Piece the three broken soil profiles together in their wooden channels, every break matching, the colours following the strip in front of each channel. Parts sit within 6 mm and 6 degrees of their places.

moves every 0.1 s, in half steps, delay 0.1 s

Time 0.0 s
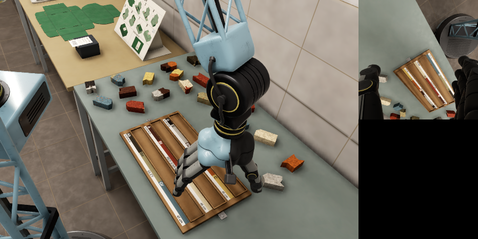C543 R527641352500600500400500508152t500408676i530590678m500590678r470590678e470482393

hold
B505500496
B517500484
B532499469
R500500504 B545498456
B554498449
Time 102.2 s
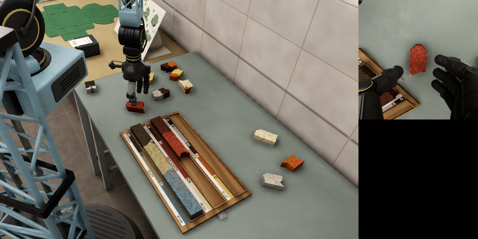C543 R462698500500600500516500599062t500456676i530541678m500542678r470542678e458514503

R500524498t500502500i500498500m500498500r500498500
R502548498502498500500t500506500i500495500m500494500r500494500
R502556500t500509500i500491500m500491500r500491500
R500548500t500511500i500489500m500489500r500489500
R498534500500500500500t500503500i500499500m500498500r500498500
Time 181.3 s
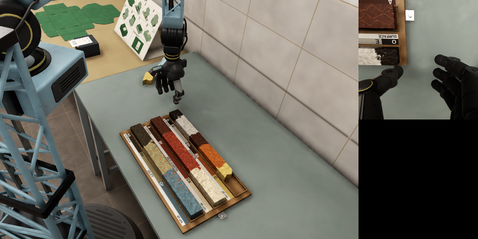C543 R498697505500600500446501584062t500456676i530541678m500542678r470542678e490516476

R441500611502444500500e478518542
R441502609500444502500e482524538
R441502609500444502500e486528537
R439502611502446500500e489532535
R444504603502450500500e491536533
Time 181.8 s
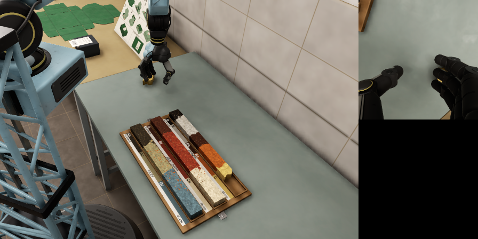C543 R482697535500600499411500545062t500456676i530541678m500542678r470542678e484522488

R451506590502454500500e491536531
R463508567502464500500e493530525
R473506546502476500500e496524518
R488504525502488500500
R495502510
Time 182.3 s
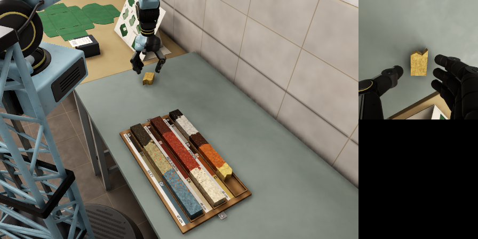C543 R471698554500600499401500513062t500456676i530541678m500542678r470542678e482531495

hold
hold
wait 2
R502500498
hold
hold
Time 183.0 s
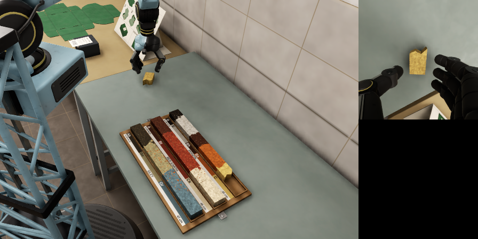C543 R471699554500600500401500513062t500456676i530541678m500542678r470542678e482531496

hold
R500524500t500503500i500497500m500497500r500498500
R500548498500498500500t500506500i500494500m500494500r500494500
R500558498t500509500i500491500m500491500r500491500
R500550500t500511500i500490500m500489500r500489500
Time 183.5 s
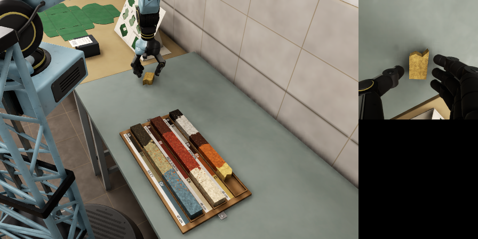C543 R471705554500600500401500512055t500460676i530538678m500538678r470538678e482535497

R500534500t500506499i500497499m500497499r500497499
R500520498t500501500i500499500m500499500r500499500
Rt500501500i500497500m500497500r500498500
Rt500505499i500497500m500497500
Rt500513497i500494499m500493499r500494499
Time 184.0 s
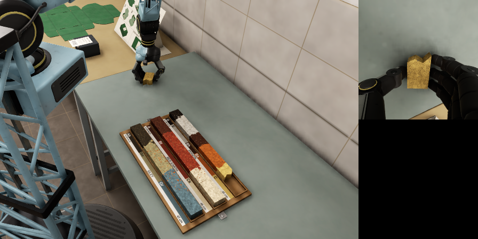C543 R471712554500600500401500512042t500466676i530531678m500531678r470532678e481541500

Rt500520494i500491498m500491498r500491498
R500496502t500516495i500492498m500492498r500492498
R498480502i500491498m500491498r500491498
R500460500t500513496i500492498m500492498r500492498
R505446492500504500500t500512497
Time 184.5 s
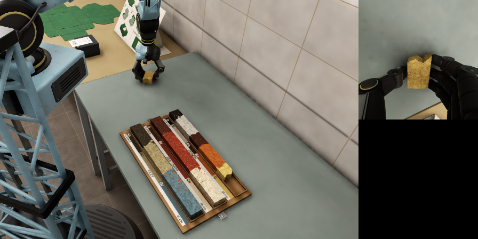C543 R471709554500600500401500512039t500469675i530531678m500531678r470531678e481540500

R510444481500508500500i500493498m500493498r500493498
R524450460500518500500t500511497
R536462435498530500500
R549478410498540500500i500494499r500494499
R558492395500548502500
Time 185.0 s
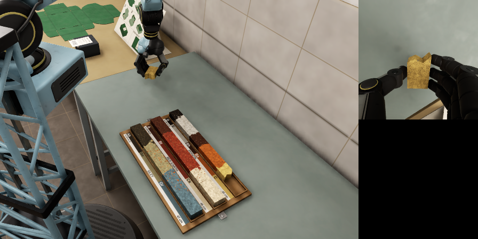C543 R477697543501600500404501529039t500468676i530530678m500530678r470531678e482527493

R561498387500550502500
R563500386498552500500
R561500387498552500500
R561500389498550500500t500510498m500494499
R563498388498550500500
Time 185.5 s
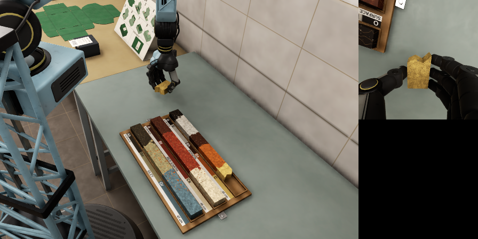C543 R493697514500600500428500569039t500468676i530531678m500531678r470531678e487518482

R563498386498552500500
R563498388500552500500
R561500387500550500500i500495499r500495499
R563500388498550500500t500509498m500495499
R561500387498552500500
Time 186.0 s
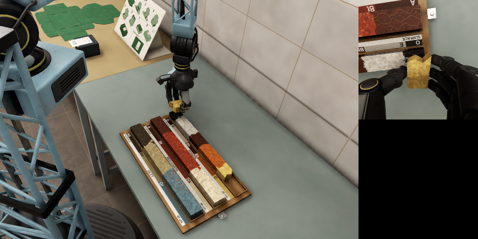C543 R509697486500600500463500593039t500468676i530530678m500530678r470531678e496515465

R561498387500552500500
R561498385500550500500
R563498386500550500500t500508498i500496499r500496499
R563500388500552500500
R561500389498552498500
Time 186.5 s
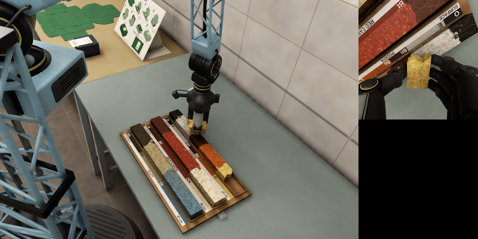C543 R527697453500600500515500599040t500468676i530530678m500531678r470531678e507515440

R563498388498550498500
R561498389500550500500
R563498386500552500500
R563498386500552500500
R561500391500550498500e506516402
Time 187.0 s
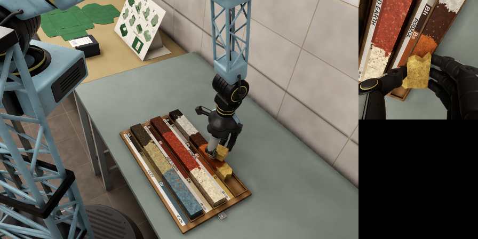C543 R542697426500600500556500583040t500468676i530530678m500531678r470531678e512517414

R554502401500546498500e504518416
R547504412500540500500e504518436
R536506437500528500500e504516458
R522506460500518498500
R510502481498510498500
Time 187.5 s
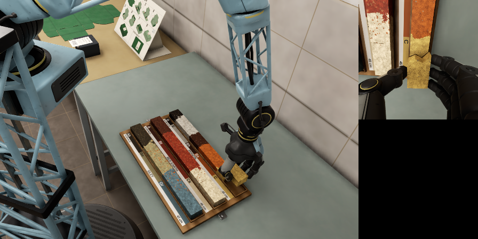C543 R556698400500600501584500555040t500468676i530530678m500531678r470531678e514522393

hold
hold
hold
R498520504
R495538508
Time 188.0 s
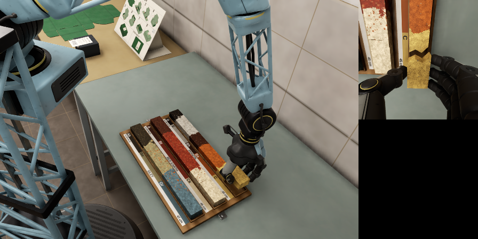C543 R557698399501600500585500552040t500468676i530530678m500531678r470531678e514522393

R495542508
R498532504
R498522502
R498518504
R498512504
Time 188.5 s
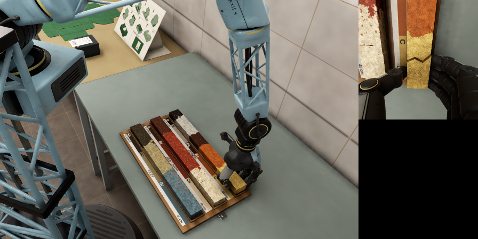C543 R557707400500600500585500552040t500468676i530530678m500531678r470531678e518530395

hold
R498500500
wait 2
Rt500506498i500497499m500497499r500497499
R500498500t500502500i500499500m500499500r500499500
Rt500499500i500501500m500501500r500501500
hold
Rt500499500i500501500m500501500r500501500
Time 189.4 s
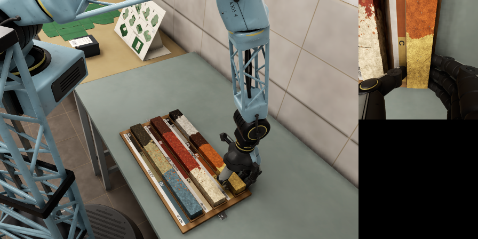C543 R556708400501600500585500552042t500466676i530532678m500532678r470532678e518531395

Ri500501500m500501500r500501500
hold
R500486500t500496500i500504500m500504500r500504500
R500466500t500492500i500507500m500507500r500507500
R500446500t500490500i500509500m500509500r500510500
R500432500t500489500i500510500m500510500r500511500
R500418500t500489500i500511500m500511500r500511500
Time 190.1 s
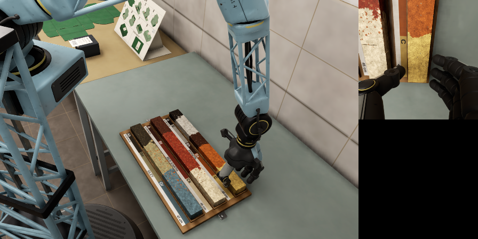C543 R556702400501600500585500552056t500459676i530538678m500538679r470539678e516526395

R500410502t500489500i500512500m500511500r500511500
R500408502t500491500m500509500
R500410500
R500426498
R500446500
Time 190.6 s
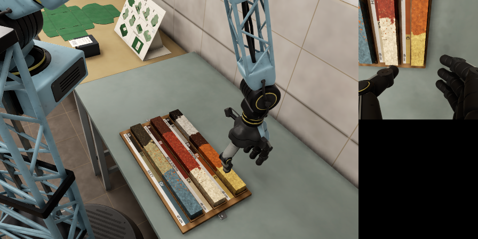C543 R556679400501600500585499552084t500446676i530552678m500553679r470552678e505507394

R500470500
R502488500
hold
hold
hold
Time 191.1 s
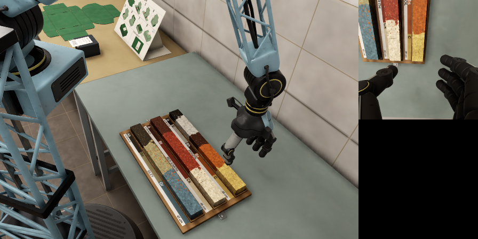C543 R556671400501600500585500552085t500445676i530553678m500553679r470553678e501501393

hold
hold
hold
hold
hold
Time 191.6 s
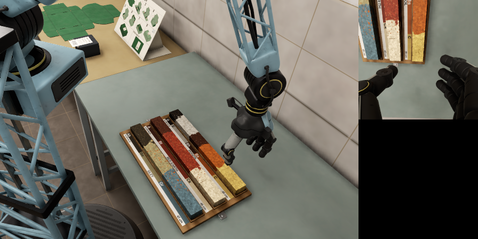C543 R556671400501600500585500552085t500445676i530553678m500553679r470553678e501502393

hold
hold
hold
hold
hold
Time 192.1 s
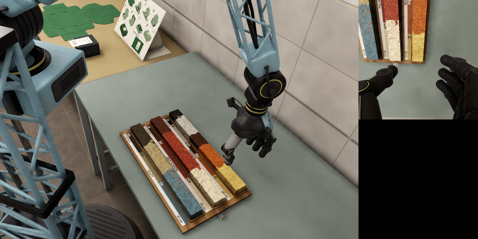C543 R556671400501600500585500552085t500445676i530553678m500553679r470553678e501502393

done
